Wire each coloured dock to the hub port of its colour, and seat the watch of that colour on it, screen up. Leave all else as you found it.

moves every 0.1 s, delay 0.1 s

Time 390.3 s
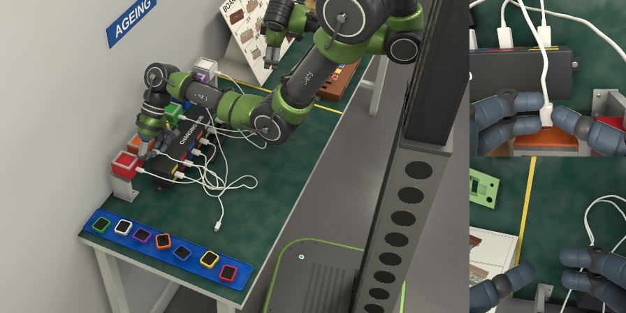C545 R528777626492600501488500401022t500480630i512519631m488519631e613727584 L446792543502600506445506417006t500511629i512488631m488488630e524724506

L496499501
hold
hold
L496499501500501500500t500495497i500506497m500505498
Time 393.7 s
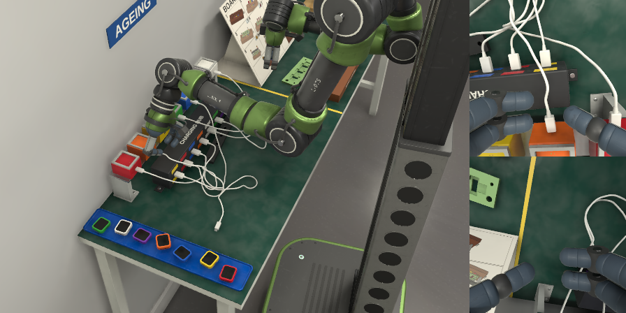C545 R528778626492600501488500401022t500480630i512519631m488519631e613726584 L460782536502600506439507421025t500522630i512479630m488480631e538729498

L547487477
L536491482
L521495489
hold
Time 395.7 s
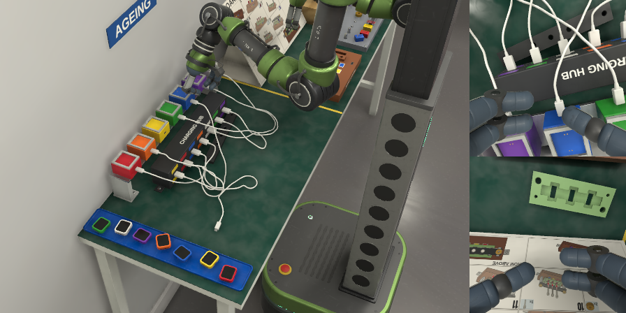C545 R550778680492600502471499404022t500480630i512519631m488519631e626726623 L478779595504600505427506432025t500521629i512479630m488480631e548731541

hold
hold
hold
hold
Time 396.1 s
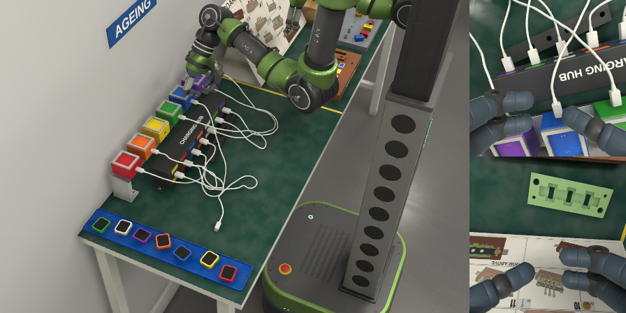C545 R549777678492600502471500404022t500480630i512519631m488519631e626727622 L477779593504600506427507432025t500521629i512479630m488480631e548731541

hold
hold
hold
hold
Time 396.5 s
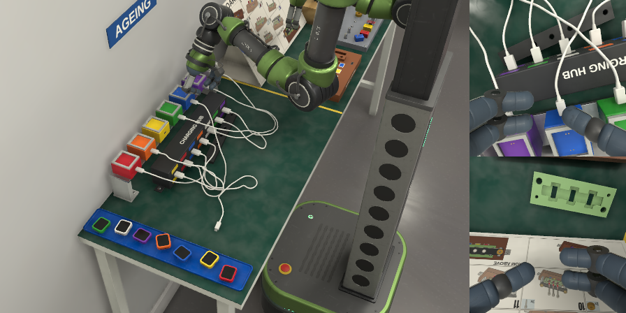C545 R549778679492600502471500404022t500480630i512519631m488519631e626727623 L477779594504600506427507432025t500521629i512479630m488480631e548731541

hold
hold
hold
L504503481500492500500t500497500i500502500m500503500
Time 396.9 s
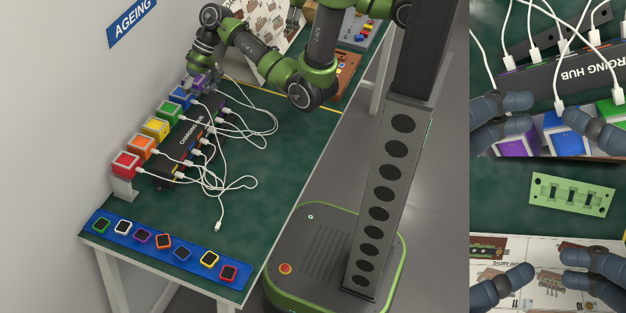C545 R549778679492600502471500404022t500480630i512519631m488519631e626727623 L477779594504600506427507432025t500521629i512479630m488480631e548731541

L506507461499483501500t500498499i500501499m500502499
L509511439498472501500t500496498i500503499m500503499
L510513429498464502500t500499500i500501500m500501500
L511514424497458501500t500497499i500502500m500503499
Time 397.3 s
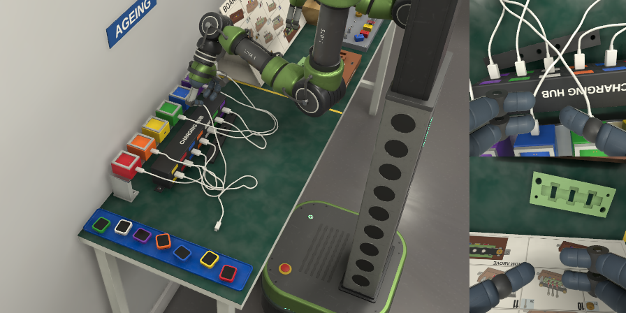C545 R549778679492600502471500404022t500480630i512519631m488519631e626727623 L480782574501600505452505412019t500518628i512482630m488482630e554731534

L510514425497454501500t500500501i500500501m500501500
L510514428496453500500t500497499i500502499m500503499
L510513430496452500500t500501501i500501501m500499501
L510513430496452500500
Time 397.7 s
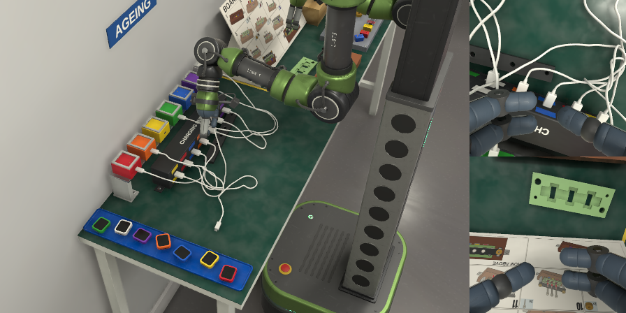C545 R549778679492600502471500404022t500480630i512519631m488519631e626727623 L482787553499600502497502400016t500516628i512483630m488484630e561731532

L510513429497452502500i500500501
L510514427498452503500
L511515424498452504500
L511515422498453504500
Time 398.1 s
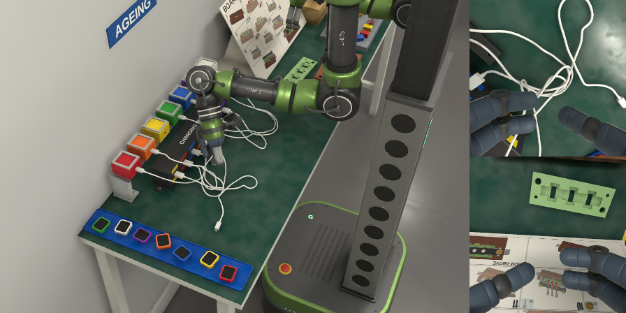C545 R549777679492600502471500404022t500480630i512519631m488519631e626727623 L486792526496600499556502417018t500518629i512483631m488483631e564730534

L511517422498454502500
L509524431498457500500
L507532442499462497500
L503538462500470494500
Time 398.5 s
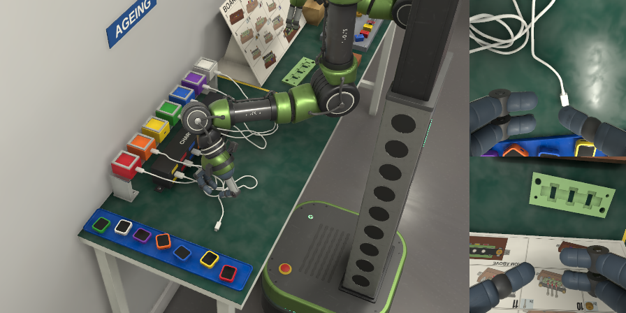C545 R549777679492600502471500404022t500480630i512519631m488519631e626727623 L489799506497600496586501448018t500518629i512483631m488483631e558731537

L501538479501477492500
L500528492501486494500
hold
hold
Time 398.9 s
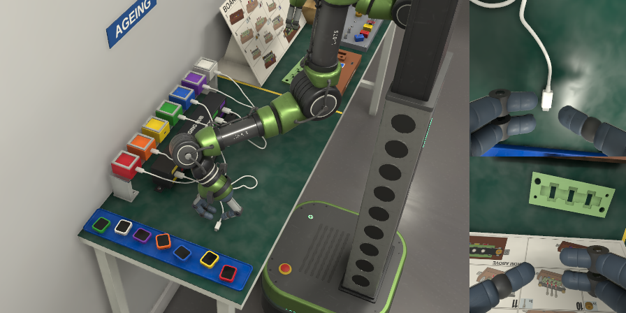C545 R549777678492600502471500404022t500480630i512519631m488519631e626727623 L489809500504600497594495467018t500518629i512483631m488483631e548731534

hold
hold
hold
hold
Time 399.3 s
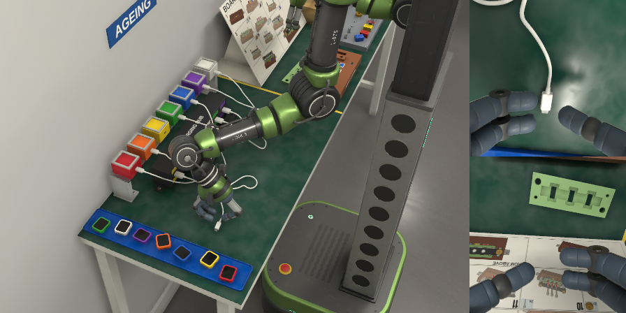C545 R549778679492600502471500404022t500480630i512519631m488519631e626727623 L489809500504600497594495467018t500518629i512483631m488483631e548731534

hold
L500500500
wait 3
L501508499500502499500
L502515497500503498500
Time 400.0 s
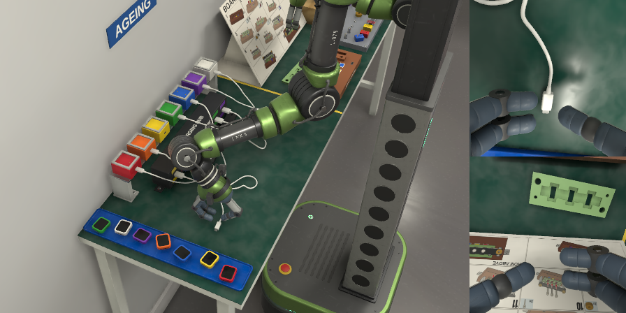C545 R549777679492600502471500404022t500480630i512519631m488519631e626727623 L489810500504600497594495467018t500518629i512483631m488483631e548731534

L502519497500503498500
L501517498
L501513499
L501508500
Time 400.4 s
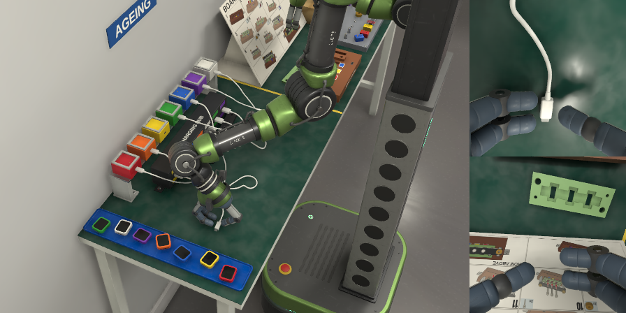C545 R549777678492600502471500404022t500480630i512519631m488519631e626727623 L489816499507600497593493465018t500518629i512483631m488483631e545731533

L501504500
hold
hold
Lt500496500i500504500m500504500
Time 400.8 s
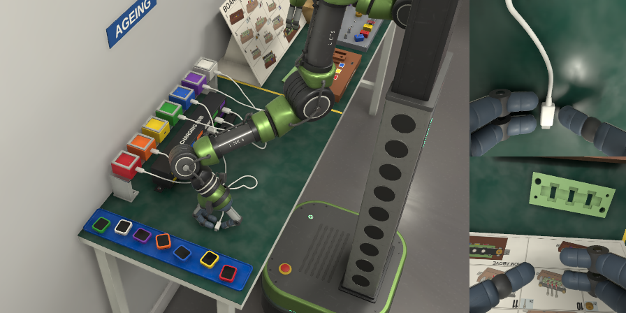C545 R549778679492600502471500404022t500480630i512519631m488519631e626727623 L489817500506600497593493464018t500518629i512483630m488483630e545731533

Lt500495500
Li500504500m500505500
Lt500495500i500504500m500504500
Lt500495500i500504500m500504500
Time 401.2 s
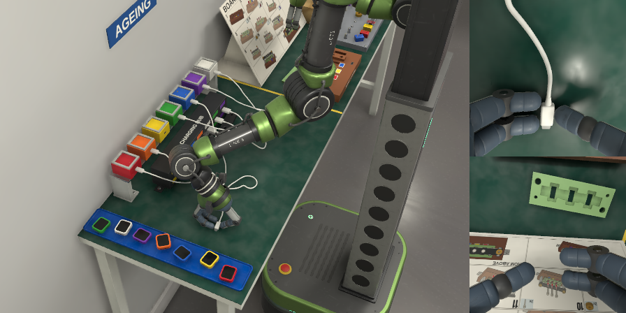C545 R549778679492600502471500404022t500480630i512519631m488519631e626727623 L489817499506600497593493464010t500514629i512487630m488487630e545731533

Lt500501500i500504500m500500501
Lt500499499i500501500m500501500
Lt500497498i500501499m500502499
hold
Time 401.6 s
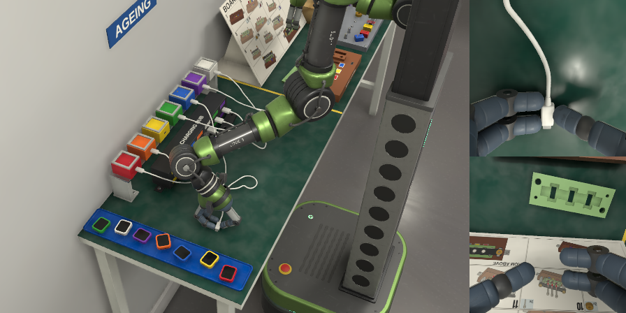C545 R549778679492600502471500404022t500480630i512519631m488519631e626727623 L489817499506600497593493464008t500514629i512488630m488488630e545731533

Lt500496498i500501499
hold
hold
L501495500i500502499m500502499
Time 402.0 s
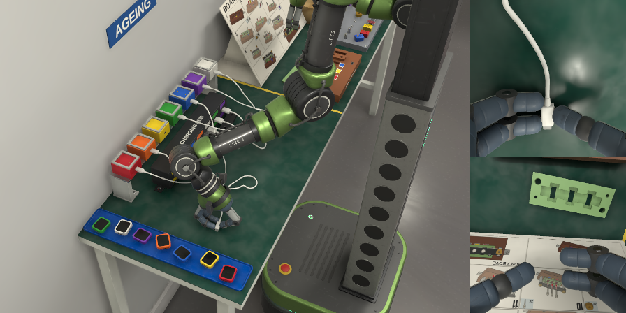C545 R549778679492600502471500404022t500480630i512519631m488519631e626727623 L489817499506600497593493464008t500513629i512488630m488488630e545731533

L501489500499501501500t500496498
L500482501497503502500t500497499
L498477502495506503500t500498499i500501500
L495473505494510504500
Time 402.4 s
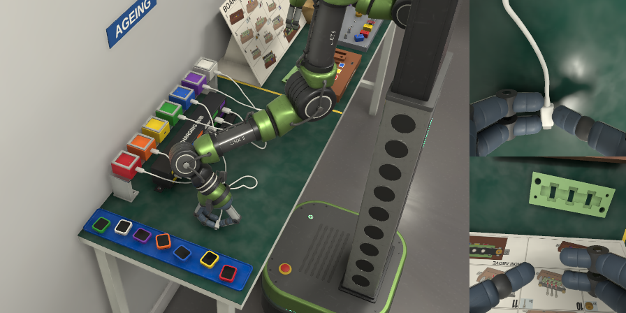C545 R549777678492600502471500404022t500480630i512519631m488519631e626727623 L489813499505600495593494463007t500512629i512488630m488488630e548731534

L493471506493514504500
L495479505495511503500i500502499
hold
L500496500
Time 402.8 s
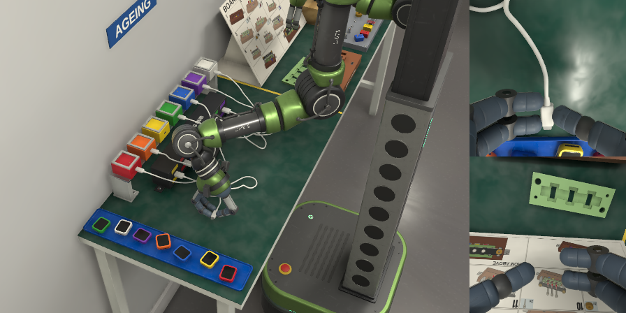C545 R549777679492600502471500404022t500480630i512519631m488519631e626727623 L487805501500599488587494452008t500513629i512488630m488488630e553731536

L500499500500501500500
hold
hold
L495488505499508502500
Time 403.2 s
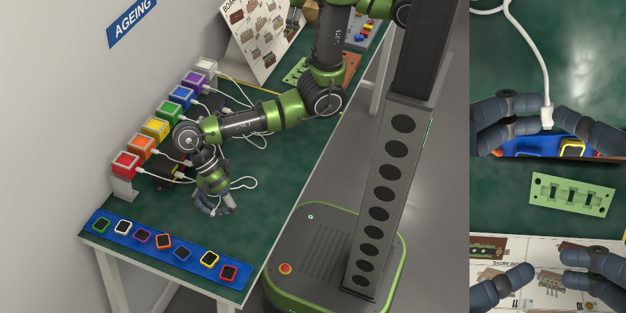C545 R549777679492600502471500404022t500480630i512519631m488519631e626727623 L486805501500599488587494451008t500513629i512488630m488488630e553731536

L489477510497515503500
L483468517496522504500
L480467521497525504500
L479470523498527503500
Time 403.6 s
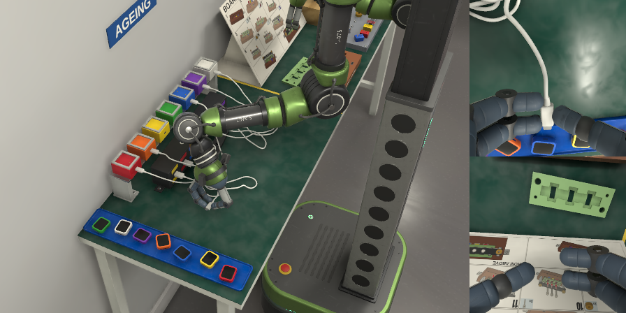C545 R549777679492600502471500404022t500480630i512519631m488519631e626727623 L482798505494599485577495437008t500513629i512488630m488488630e557731536

L480473524498527503500
L481477526499526503500
L482480529499526503500
L482482531500526503500
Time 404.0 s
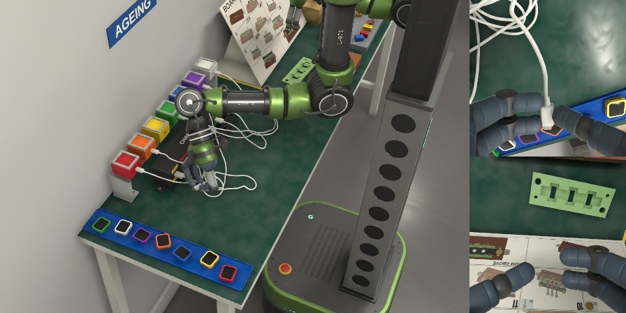C545 R549778679492600502471500404022t500480630i512519631m488519631e626727623 L475789513487598486554496416008t500513629i512488630m488488630e559731535

L483485532500526502500
L485489533501526501500
L486494533501526501500
L488497534501527501500
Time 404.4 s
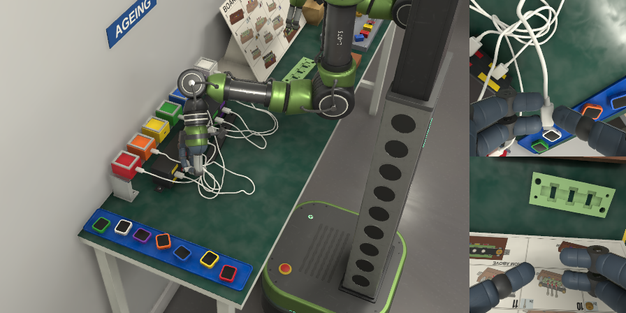C545 R549778679492600502471500404022t500480630i512519631m488519631e626727623 L469784524481598491527496404008t500513629i512488630m488488630e560731534

L489498534502527501500
L490499535502527500500
L491499535502526500500
L491500534501524500500
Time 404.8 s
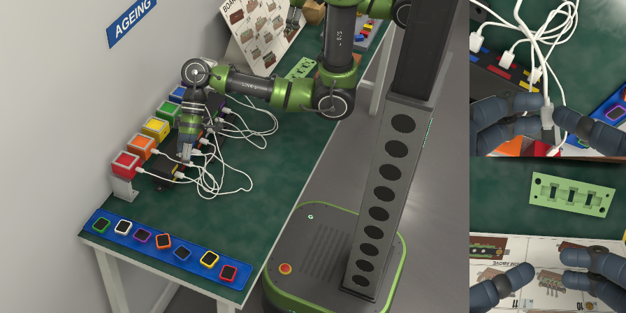C545 R549778679492600502471500404022t500480630i512519631m488519631e626727623 L465784536480598499496498400008t500513629i512488630m488488630e561731534

L492500532501522499500
L492503530500520498500
L492506529500518496500
L492509528499516495500
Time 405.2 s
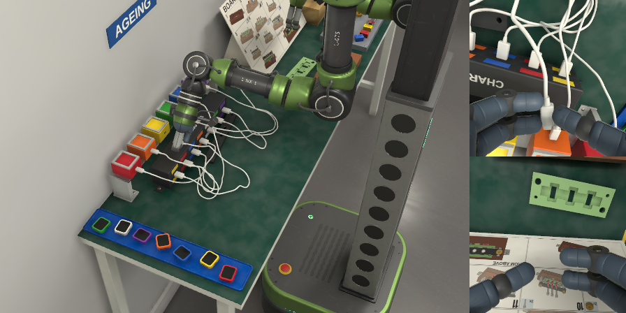C545 R549778679492600502471500404022t500480630i512519631m488519631e626727623 L462784546482598504471498404008t500513629i512488630m488488630e558731534

L492510526499514494500
L493511522497512493500
L493511519495511494500
L493511516493510494500
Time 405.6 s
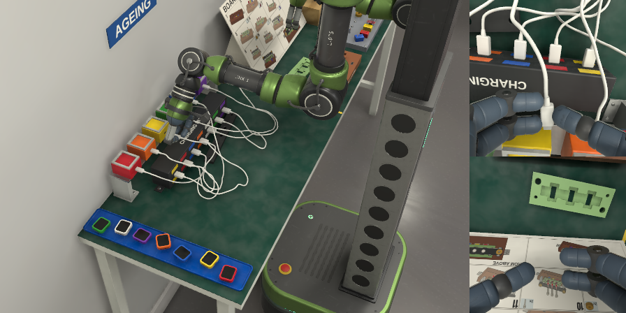C545 R549778679492600502471500404022t500480630i512519631m488519631e626727623 L459788555490599504456499410008t500513629i512488630m488488630e552731536

L494510515492509495500
L495507510
L498504505497503498500
L500501501
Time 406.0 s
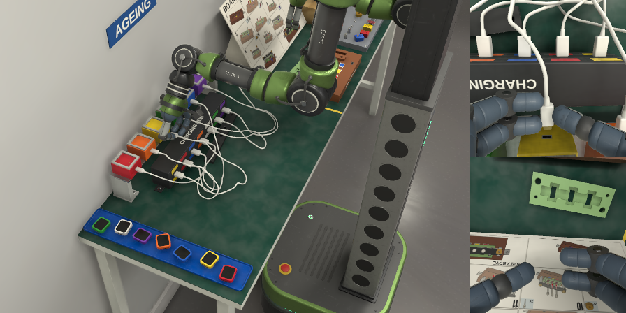C545 R549778679492600502471500404022t500480630i512519631m488519631e626727623 L457791559495600497448495415008t500513629i512488630m488488630e546731539

L501499500500501500500
hold
L501499499
hold
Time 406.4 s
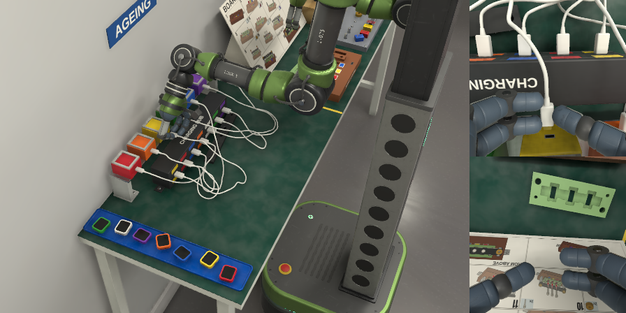C545 R549778679492600502471500404022t500480630i512519631m488519631e626727623 L457791560495600496447494415008t500513629i512488630m488488630e546731539

L500500499501500500500
L497499500503500500500
L495499500504500500500
L495499501
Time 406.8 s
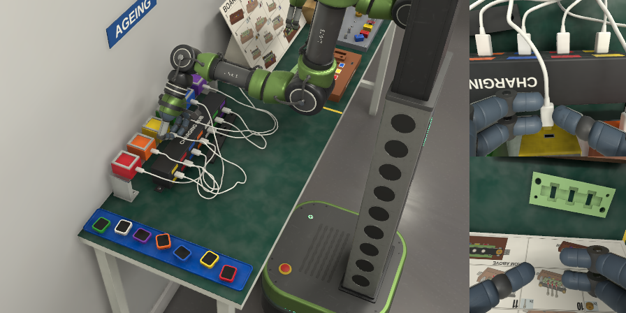C545 R549778679492600502471500404022t500480630i512519631m488519631e626727623 L456791560496600499447497415008t500513629i512488630m488488630e546731539

L496500501
L497500502
L498500501
hold
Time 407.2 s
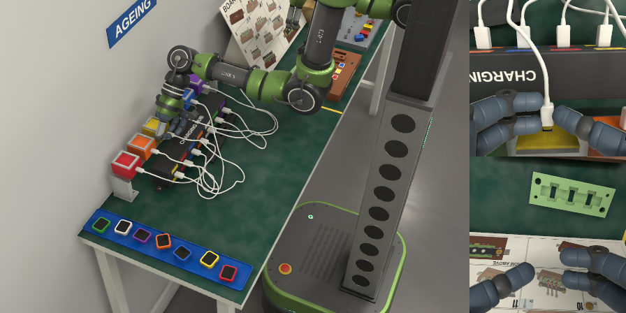C545 R549778679492600502471500404022t500480630i512519631m488519631e626727623 L455792560496600500447498415008t500513629i512488630m488488630e545731539

hold
Lt500498500i500503498
L501499499
hold
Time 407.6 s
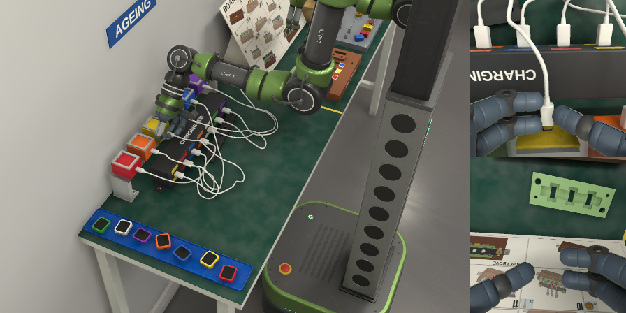C545 R549778679492600502471500404022t500480630i512519631m488519631e626727623 L455792560495600500447498415008t500513630i512488630m488488630e545731539

L501499500
L500499500i500502499
L499499501
L498499501
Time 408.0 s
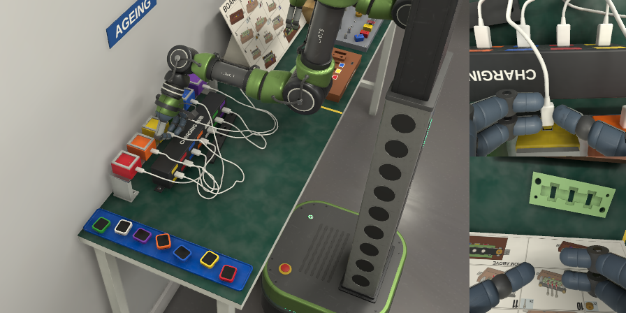C545 R549778679492600502471500404022t500480630i512519631m488519631e626727623 L455792560495600500447498415008t500513630i512488630m488488630e545731539

L497499501
Lt500497498
L498500501i500503498
hold
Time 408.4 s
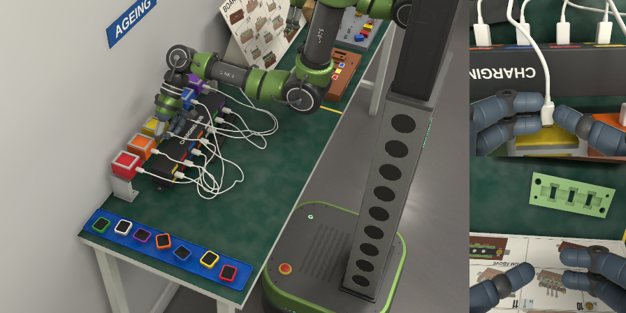C545 R549777679492600502471500404022t500480630i512519631m488519631e626727623 L454791560496600500447498415008t500513629i512488630m488488630e544731539

L499500501
Li500503499
hold
hold
L499500501
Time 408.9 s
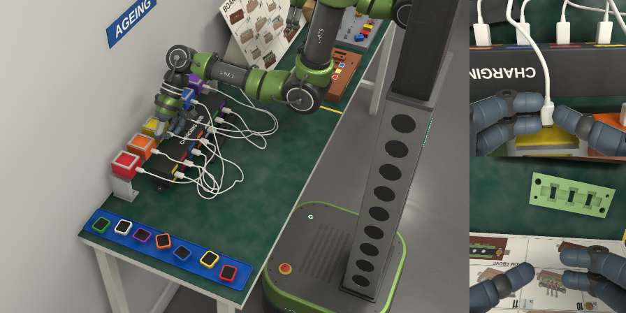C545 R549777679492600502471500404022t500480630i512519631m488519631e626727623 L454791560495600500447498415008t500513629i512488629m488488630e544731539

hold
L498500502
hold
hold
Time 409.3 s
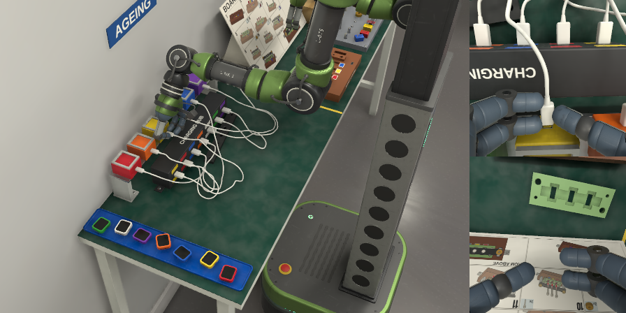C545 R549777679492600502471500404022t500480630i512519631m488519631e626727623 L454792560496600500447498415008t500513629i512488630m488488630e544731540

L498500502
hold
hold
Lt500496498m500503499
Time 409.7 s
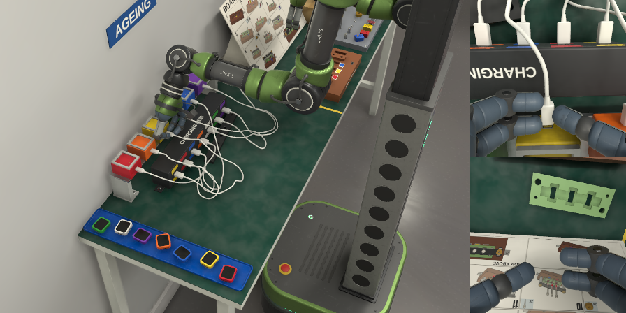C545 R549777678492600502471500404022t500480630i512519631m488519631e626727623 L454792561496600500447498415008t500513629i512488630m488489630e544731540

L498501501
hold
hold
hold
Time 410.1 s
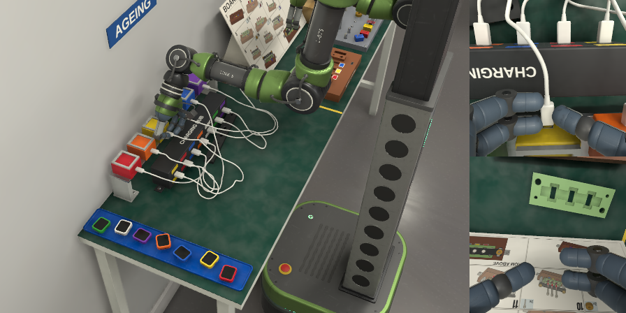C545 R549777679492600502471500404022t500480630i512519631m488519631e626727623 L454792561495600500447498415007t500512629i512488630m488489630e544731540

hold
hold
Lt500495497i500505498m500504498
L497500502500501500500t500494497
L496500502500502500500
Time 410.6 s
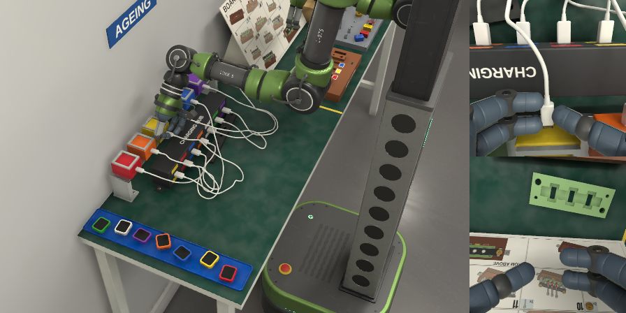C545 R549777679492600502471500404022t500480630i512519631m488519631e626727623 L454792561496600500447498415007t500512629i512488630m488489630e544731540

L495500503500503500500
L494500503
L493499504500503500500
hold
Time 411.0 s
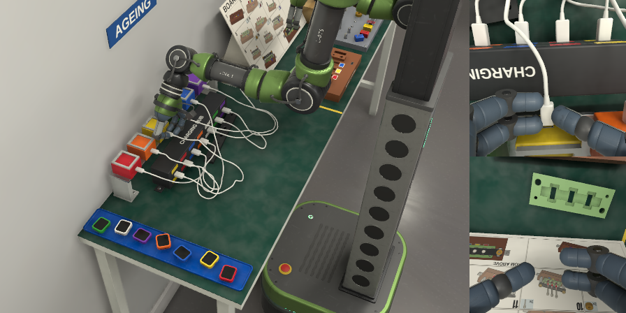C545 R550777678492600502471500404022t500480630i512519631m488519631e626727623 L454792561496600500444498417007t500512629i512488630m488489630e543731540

hold
hold
L494499504501501501500i500506497
L493499504501502501500t500494497i500507497m500505498
L492499504500503500500
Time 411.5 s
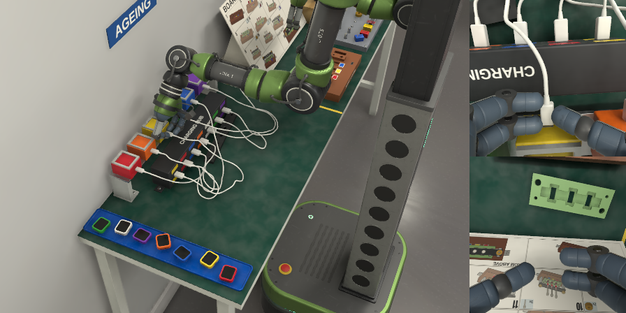C545 R550777678492600502471500404022t500480630i512519631m488519631e626727623 L454792561496600500443498418007t500512629i512488630m488489630e544731540

L491499505500503500500
L490499506t500493496i500505498
L489498506500502501500
L489498507
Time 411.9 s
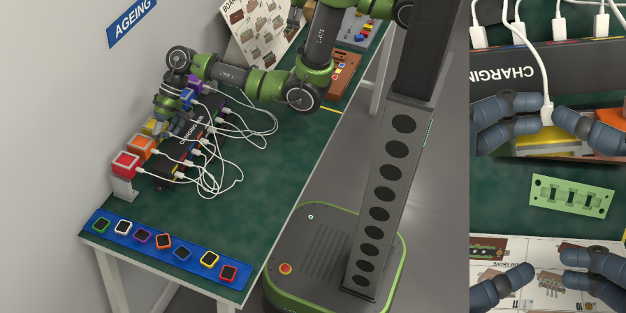C545 R550777678492600502471500404022t500480630i512519631m488519631e626727623 L453792561496600500440498420006t500512628i512488630m488489630e543731540

hold
hold
L494499504
L498499502t500495497i500504498m500504498
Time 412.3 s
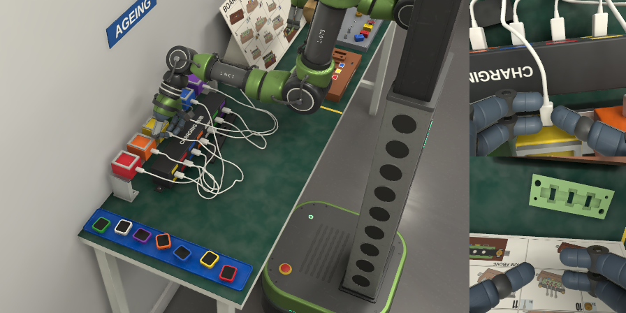C545 R550777678492600502471500404022t500480630i512519631m488519631e626727623 L453792561496600500440497420006t500511628i512488630m488489630e544731540

L500499501t500498499i500502499m500501499
L501500501t500501500i500499500m500499500
L501500500t500502500i500498500m500497500
L502499500t500503500i500497500m500496500
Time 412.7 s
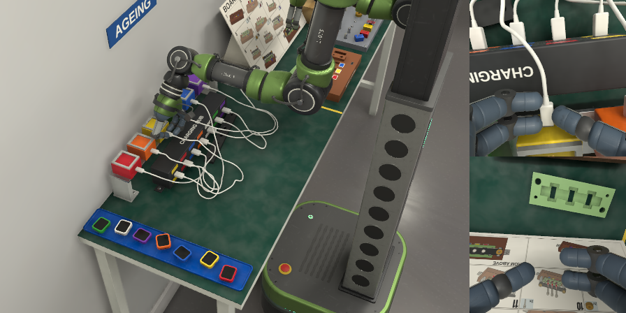C545 R549778679492600502471500404022t500480630i512519631m488519631e626727623 L453792561495600500440497420009t500513629i512486631m488488630e545731539

Lt500504500i500496500m500494501
Lt500508500i500494500m500492501
Lt500506501m500492501
Li500497500
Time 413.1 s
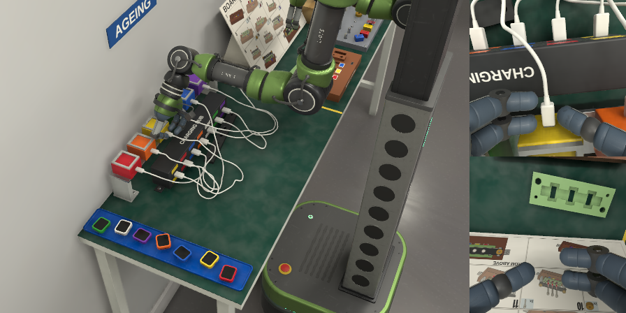C545 R549778679492600502471500404022t500480630i512519631m488519631e626727623 L454792561495600500440497420022t500520629i512481630m488481630e545731539

Lm500498500
Lm500501500
hold
hold
L502499499
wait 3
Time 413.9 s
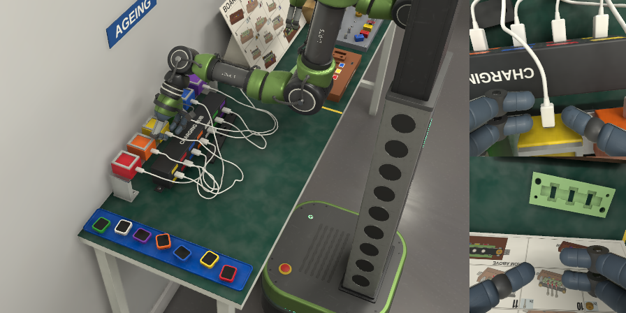C545 R549778679492600502471500404022t500480630i512519631m488519631e626727623 L454792561495600500440497420024t500521629i512480631m488480631e545731539

L502500499501496498500
L503501499502493497500
L503502498503490495500
L504502498503490495500
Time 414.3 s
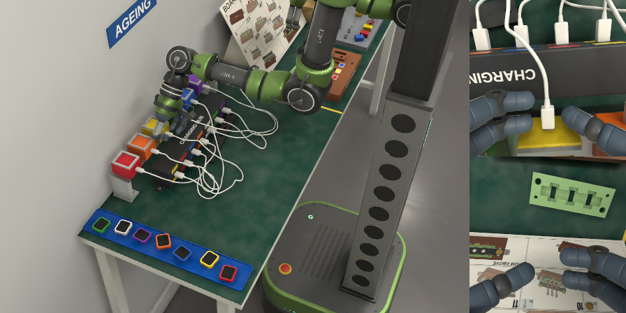C545 R549778679492600502471500404022t500480630i512519631m488519631e626727623 L455792560498600502445500417024t500521629i512480631m488480631e544731539

L503502498502492496500
hold
hold
L501499500t500496500i500504500m500504500
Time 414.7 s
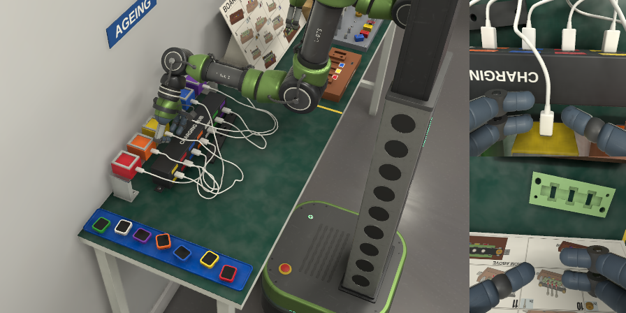C545 R549778679492600502471500404022t500480630i512519631m488519631e626727623 L455793560502600503451504413024t500521629i512480631m488480631e542730540

Lt500495500i500505500m500505500
Lt500495500m500505500
Lt500495500i500505500m500505500
Lt500495500i500505500m500505500
